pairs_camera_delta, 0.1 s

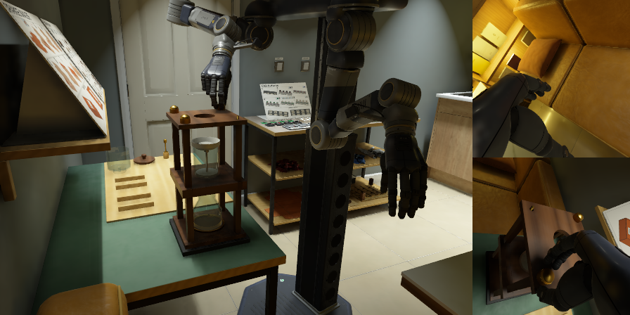R -44 -162 994, -2 95 32, -26 31 -92, 33, tips 15 23 124, 24 71 126, 6 70 125, -10 39 63, -21 38 57. L 331 89 719, 0 95 31, 21 -31 93, 96, tips 15 12 123, 21 -106 124, 4 -106 125, -13 -107 122, -28 -104 102. Base. Camera 547, 0 -95 -32

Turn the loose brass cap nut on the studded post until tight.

R: position x=-1 y=+1 z=+1 rotation rx=-0.3 ry=-16.9 rz=-6.2 grip=+1 thumb thumb_x=+0 thumb_y=+0 thumb_z=+0 index index_x=+0 index_y=+0 index_z=+0 middle middle_x=+0 middle_y=+1 middle_z=+0 ring ring_x=+0 ring_y=+0 ring_z=+2 little little_x=+0 little_y=+1 little_z=+1 | L: position x=+0 y=+0 z=+0 | base forward=+0 left=+0 turn_left=+0.0
